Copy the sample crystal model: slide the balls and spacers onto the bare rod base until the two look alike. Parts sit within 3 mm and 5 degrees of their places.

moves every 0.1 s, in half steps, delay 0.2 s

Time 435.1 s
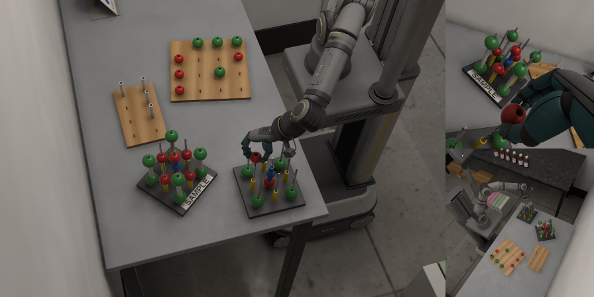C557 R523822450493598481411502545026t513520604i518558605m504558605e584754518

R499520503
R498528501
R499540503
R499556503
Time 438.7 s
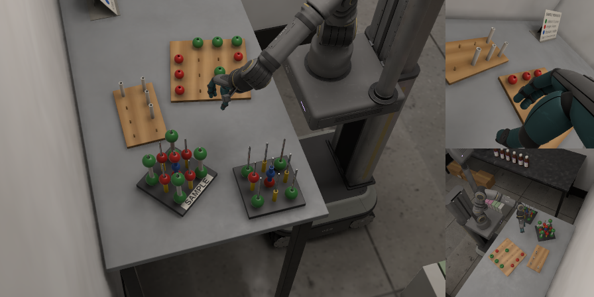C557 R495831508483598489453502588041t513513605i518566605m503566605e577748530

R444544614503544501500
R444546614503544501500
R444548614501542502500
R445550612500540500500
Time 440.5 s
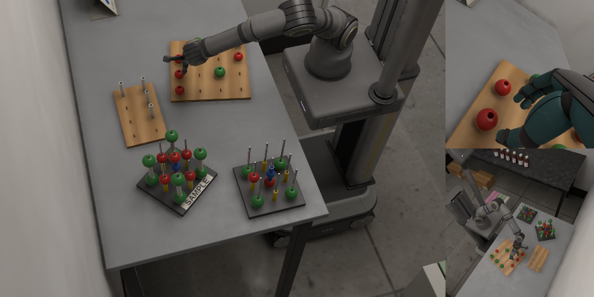C557 R472852554480598502508500600041t513513605i518566605m503566605e549766520

R477532502
R477538502
R478538500
R484532502t500503500i500499500m500499500
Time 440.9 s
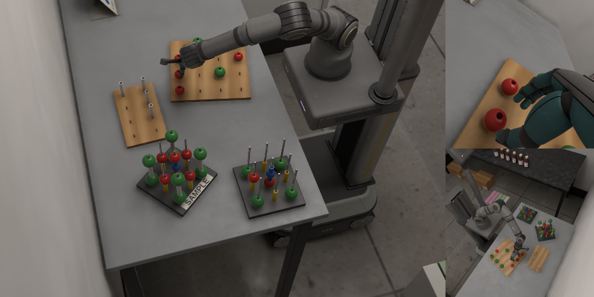C557 R469858554480598502508500600041t513513605i518566605m503566605e545770520

R489526500t500508499i500496500m500498500
R494518500t500505500i500495500m500495500
R498512501t500505500m500495500
Rt500503500i500496500m500495500
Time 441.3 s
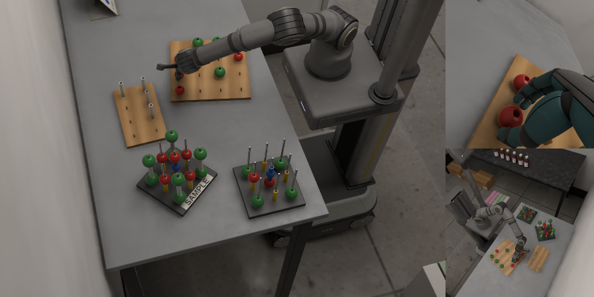C557 R467862554480598502508500600032t513518604i518562605m503563605e542774519

Rt500503500i500496500m500495500
Rt500501500i500496500m500495500
Rt500499500i500501500m500499500
Rt500505499i500498499m500499499
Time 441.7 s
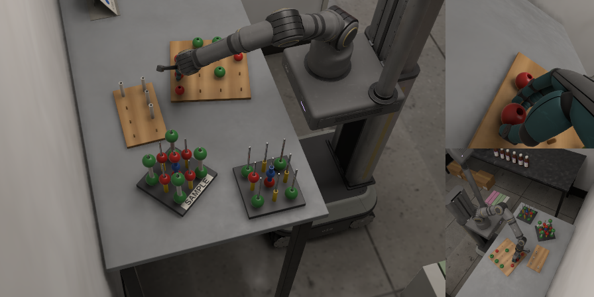C557 R467863554480598502508500600028t513518605i518559605m503559606e542774519

Rt501511498i500495499m500498499
R498490501t501515497i500492499m500497499
R499474503t501513497m500496499
R506454493500498500500t501513497i500491498m501494499
R518438476500494500500i499490498
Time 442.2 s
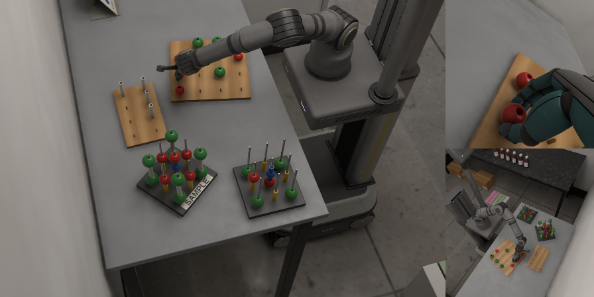C557 R467861554479598502508500600025t513521604i518559605m503559605e542773519

R537430451500490500500
R553430428500484500500i499491498m500494498
R568436409500480500500
R575442400500478500500
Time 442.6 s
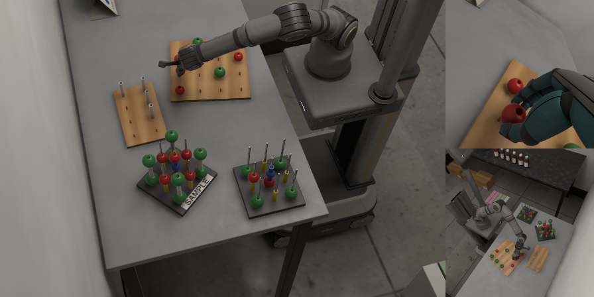C557 R471852549479598501504500600025t513521604i518558605m504559606e551765519

R578446397500476500500
R577450395499476498500
R579452394499474498500
R579454394501474497500
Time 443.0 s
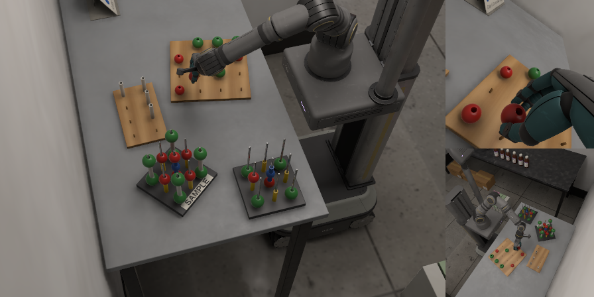C557 R483842532479598498491500600025t513521604i518558605m503558605e566756520

R579456394502474499500
R578458392500474500500
R580460392500474500500
R580462392499472498500
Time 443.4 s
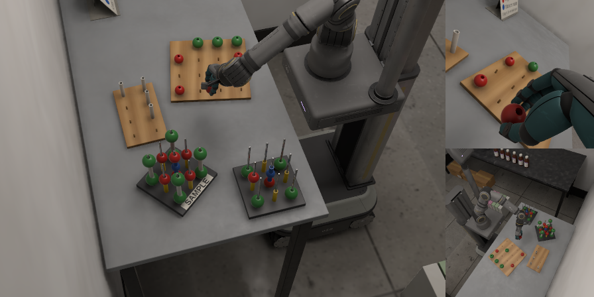C557 R497834514479598495476500597025t513521604i518558605m503558605e576751525

R580464392499474498500
R580468392499474498500
R581470389500476500500
R581472389500476500500
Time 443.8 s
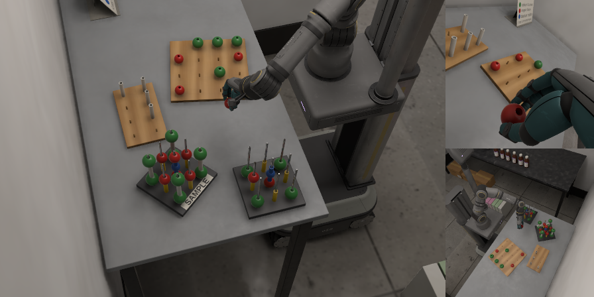C557 R510827495481598492461500592025t513521604i518558605m503558605e582749527

R577476395499478498500
R572482403499480498500
R561488418499484498500
R547494439500488500500
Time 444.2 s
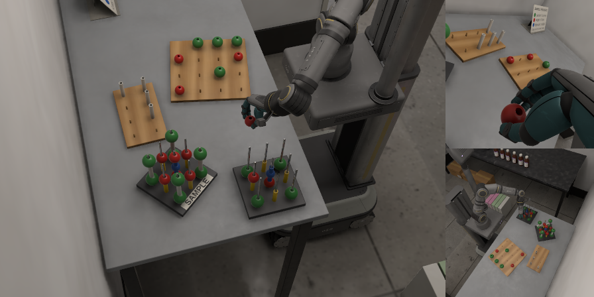C557 R524823476482598489449500586025t513521604i518558605m503558605e585751523

R528498461
R512498480
hold
hold
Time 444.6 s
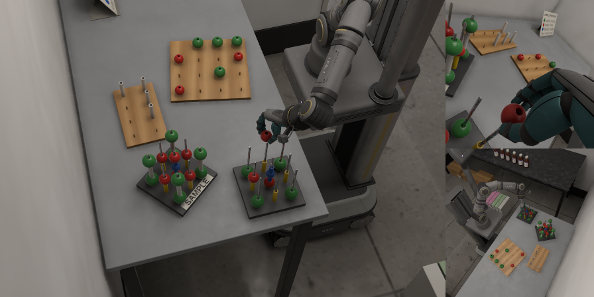C557 R532822465483598489443499582025t513521604i518558605m503558605e587753519

hold
R499502503498498501500
R499506503496498501500
R499510503
R499514503496500501500
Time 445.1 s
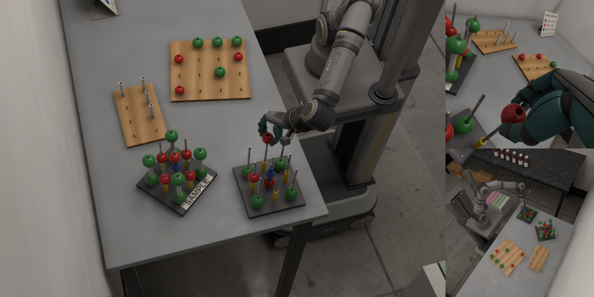C557 R532822465482598488443500582025t513521604i518558605m503558605e587753519

R499518503
R499522503t500513496
R499530503
R499542503
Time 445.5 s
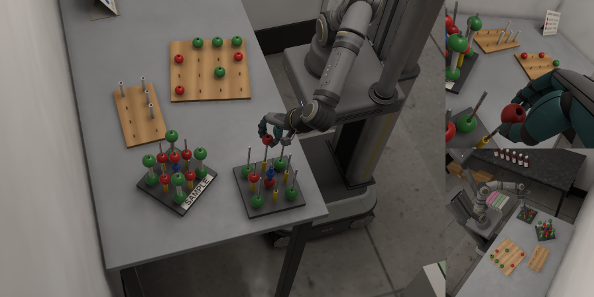C557 R532825465482597486442501582025t513521604i518558605m503558605e588753519

R498556501
R498568501
R499570503
R499566503
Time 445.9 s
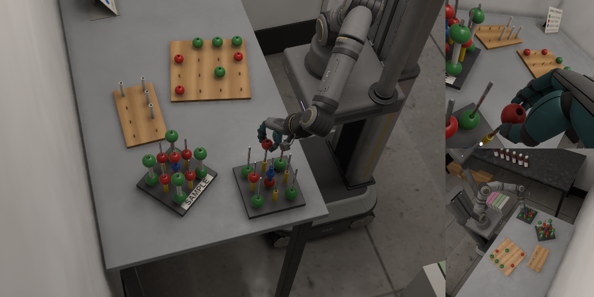C557 R532834465482597486442501582025t513521604i518558605m503558605e588755516

R499552503
R499538503
hold
R499508503
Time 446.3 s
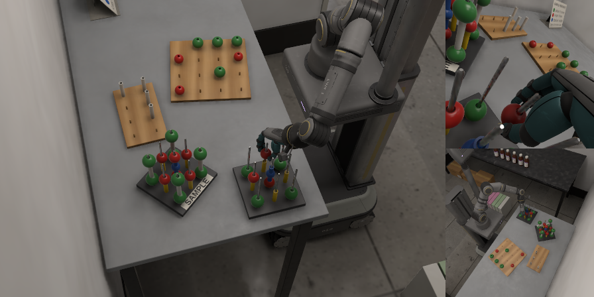C557 R532843465482597486442501582025t513521604i518558605m503558605e588758512

hold
hold
Rt500510498i500493498m500496499
R498494501t500503500i500498500m500499500
R498482501t500499500i500501500m500501500
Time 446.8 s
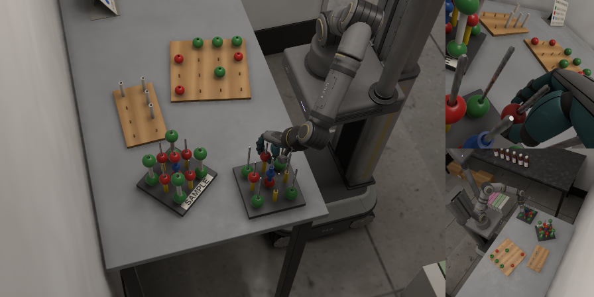C557 R532845465482597486442501582025t513521604i518558605m503558605e588759511

R498462501t500499500i500502500
R499434503t500499500i500502500m500502500
R496408506t500498500i500503500m500503500
R484396519502498499500t500496500i500504500m500504500
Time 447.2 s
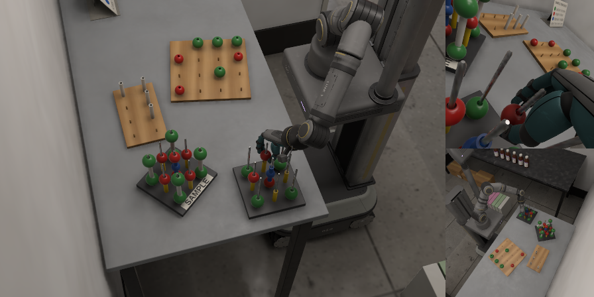C557 R532841465482597486442501582029t512519604i518560605m503560606e588757514

R466402539503498497500t500497500
R443440567505496496500
R426482591504494494500
R418518603506494493500
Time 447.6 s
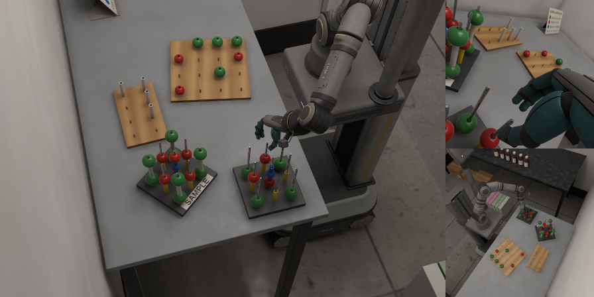C557 R529825469483598486441501581035t512516604i518564606m503563606e586751523

R417536605506494493500t500498500i500502500m500502500
R416546604506494493500t500497500m500503500
R416550604506492493500i500502500
R416552604506492493500
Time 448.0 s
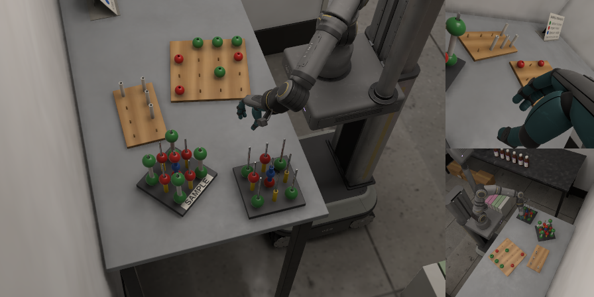C557 R514829487488599489438501579038t512514604i518565605m503565606e582748529

R418554603508492493500
R418554603508494493500e470512479
R418552603506494493500e466516474
R418550603506494493500
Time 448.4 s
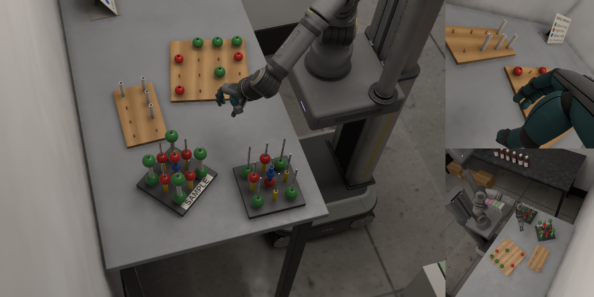C557 R500838505493599493435500576041t512513604i518566605m503567606e577749528

R416550604506492493500
R416548604507492495500
R416544604505494496500
R422534597505494496500
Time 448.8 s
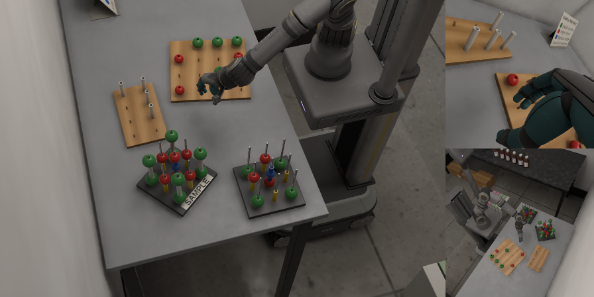C557 R488846520497600496432500573041t512513604i518566605m503567606e568753524

R430526590
R443516569503496497500
R458508551
R475502529
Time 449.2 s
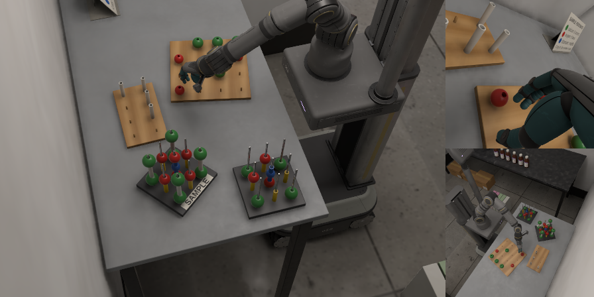C557 R476852537500600499430500571041t512513604i518566605m503567606e557757524

hold
hold
hold
hold
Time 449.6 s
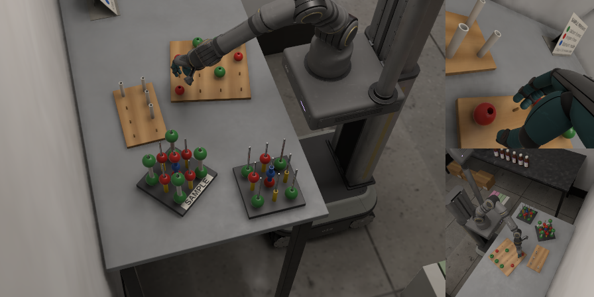C557 R471852541500600500429500571041t512513604i518566605m503567606e555758525

hold
hold
R500500500
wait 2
R493512494
R489526487
R483540483
R483546483t500502500i500499500m500499500
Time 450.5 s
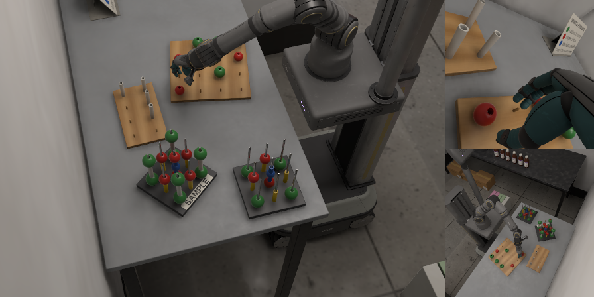C557 R471853541500600500429500571041t512513604i518566605m503567606e554760524

R486544486t500501500m500498500
R490534491t500503500i500497500m500496500
R494522496t500505500i500495500m500494500
Ri500495500m500494500
